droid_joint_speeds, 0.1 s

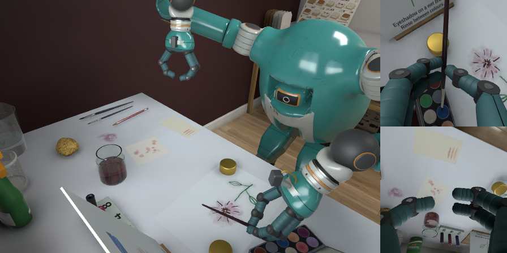R joints 125 85 -64 117 109 -98 -51, 464 -222 211, 12 5 -99, -42 91 0, 22, tips 0 -20 130, 12 19 130, -12 19 131. L joints 90 81 -53 103 -95 55 -82, 635 224 79, 48 -37 -80, -61 -79 0, 1, tips 0 10 145, 12 -9 147, -12 -9 146. Torso joints 318. Base. Camera 966 380 536, -57 -62 -54, -74 67 1

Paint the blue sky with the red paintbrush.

[0.01, 0.00, 0.00, 0.01, 0.00, 0.00, 0.01, 0.82, 0.000, 0.000, 0.000, 0.000, 0.000, 0.000, 0.000, 0.000, 0.000, 0.38, -0.61, -0.07, -0.54, -0.18, 0.29, 0.04, 1.00, 0.000, 0.000, 0.000, 0.000, 0.000, 0.000, 0.000, 0.000, 0.000, 0.000, 0.000, 0.000, 0.00]
